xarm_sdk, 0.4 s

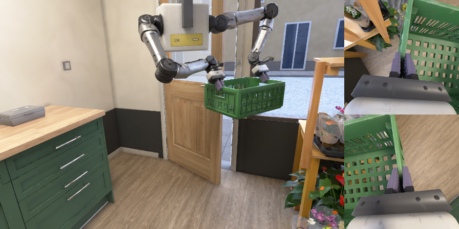R 297 132 1133, 62 16 -77, 25 -97 0, 10. L 198 510 1136, 62 17 -77, 25 -97 -1, 10. Base. Camera 1411 -444 1364, -93 23 -30, 25 97 -4
right.set_servo_cartesian([297.2, 132.4, 1133.1, -179.8, -40.0, 14.4])
right.set_gripper_position(90)
left.set_servo_cartesian([197.9, 509.5, 1136.1, -179.5, -39.9, 14.2])
left.set_gripper_position(90)
base.move(0.0, 0.0, 0.0)

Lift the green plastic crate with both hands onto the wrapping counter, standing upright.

right.set_servo_cartesian([296.1, 134.6, 1134.7, -180.3, -39.9, 14.3])
right.set_gripper_position(0)
left.set_servo_cartesian([197.1, 508.4, 1136.6, -179.8, -40.0, 14.4])
left.set_gripper_position(0)
base.move(-19.6, -25.0, -11.5)
